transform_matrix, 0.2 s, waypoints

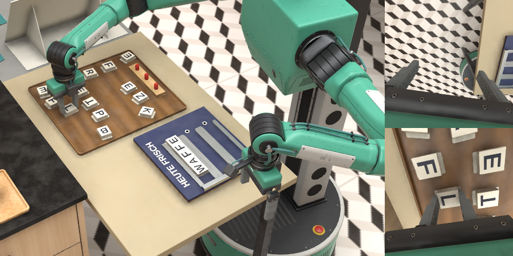R 728 -184 27, -1 1 -100, -96 -27 0, 37. L 453 530 252, -1 0 -100, 0 -100 0, 110. Base. Camera 1032 1350 1421, -32 -65 -69, -91 40 4
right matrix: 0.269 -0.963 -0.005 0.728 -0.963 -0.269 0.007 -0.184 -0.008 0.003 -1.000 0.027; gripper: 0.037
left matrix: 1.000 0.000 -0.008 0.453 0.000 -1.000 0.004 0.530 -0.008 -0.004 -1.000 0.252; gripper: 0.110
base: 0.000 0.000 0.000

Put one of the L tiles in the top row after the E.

right matrix: 0.462 -0.887 -0.001 0.712 -0.887 -0.462 0.006 -0.169 -0.006 -0.001 -1.000 0.065; gripper: 0.028
left matrix: 1.000 0.000 -0.001 0.453 0.000 -1.000 -0.001 0.531 -0.001 0.001 -1.000 0.251
